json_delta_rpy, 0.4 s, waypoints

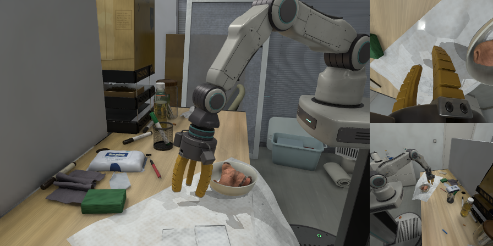R 517 307 43, 17 12 -98, -82 -54 -21, 47. Camera 462 888 425, 11 -94 -32, -99 -12 2

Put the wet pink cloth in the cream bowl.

{"arm": {"position": {"x": 2.4, "y": 1.7, "z": -33.4}, "rotation": {"roll": 0.5, "pitch": -0.3, "yaw": -1.5}, "grip": 0.45}}
